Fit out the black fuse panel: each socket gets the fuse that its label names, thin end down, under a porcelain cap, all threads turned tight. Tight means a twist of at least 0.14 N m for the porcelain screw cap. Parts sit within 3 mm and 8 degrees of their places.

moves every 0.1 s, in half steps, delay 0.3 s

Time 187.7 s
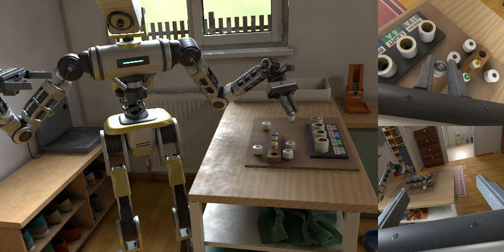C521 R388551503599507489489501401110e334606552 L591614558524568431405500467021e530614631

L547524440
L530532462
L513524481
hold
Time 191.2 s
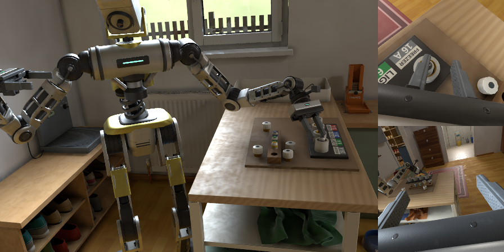C521 R388551503599507489489501401110e335605552 L603628535524567430405501469034e537614618

hold
hold
L496536504
hold
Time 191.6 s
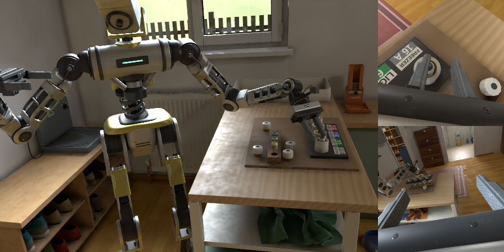C521 R388551503599507489489500401110e335605552 L603629535525565429405503469034e536614618

L496522504
L496498502
L483476511
L453456524
L426462540500502502500e460514538
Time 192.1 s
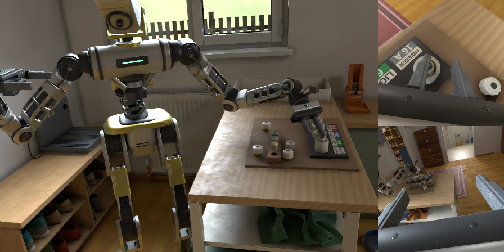C521 R388552503599507489489501401110e335606552 L602629536524567430405502469034e537614619

L412484549
L408500551
L406506551
L418512544
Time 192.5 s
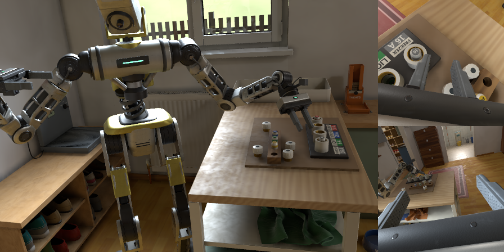C521 R388551503599507489489501401110e334605552 L588622543523568430405500469034e529616626

L440518533
L463518520
hold
hold
